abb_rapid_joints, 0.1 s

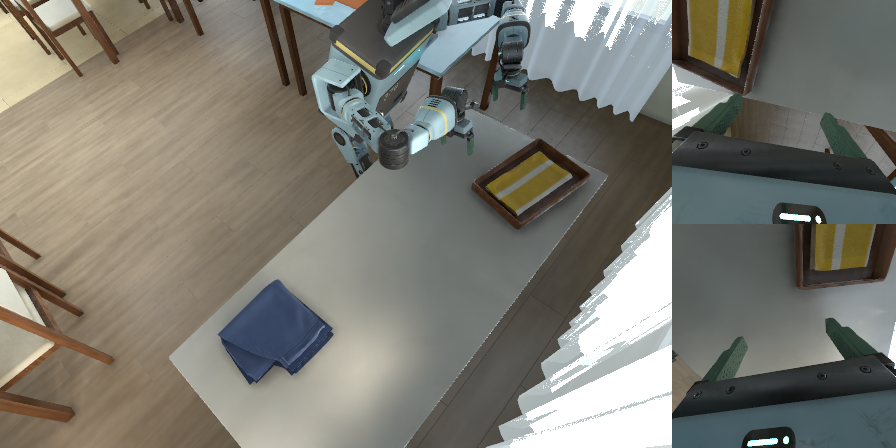R joints 112 27 -94 118 -100 88 9, 418 -75 212, 21 -2 -98, 97 -13 21, 110. L joints 111 54 -93 118 -99 82 -34, 464 235 211, 20 -3 -98, -97 14 -21, 110. Torso joints 471. Base. Camera 844 -1093 1404, -41 35 -84, 77 63 -11
T_ROB_R: MoveAbsJ [112.2,27.2,-93.6,118.2,-99.6,88.3,9.1], vmax, fine, tool0;
T_ROB_R: g_MoveTo 109.6;
T_ROB_L: MoveAbsJ [110.8,54.0,-92.7,117.7,-98.5,82.0,-33.9], vmax, fine, tool0;
T_ROB_L: g_MoveTo 109.7;
Set_torso [470.9];
Set_base [0.0,0.0,0.0];

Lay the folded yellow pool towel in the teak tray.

T_ROB_R: MoveAbsJ [112.2,27.4,-93.6,118.5,-99.5,88.5,9.3], vmax, fine, tool0;
T_ROB_L: MoveAbsJ [110.9,54.2,-92.6,118.1,-98.3,82.2,-33.8], vmax, fine, tool0;
Set_base [0.0,-0.1,0.0];
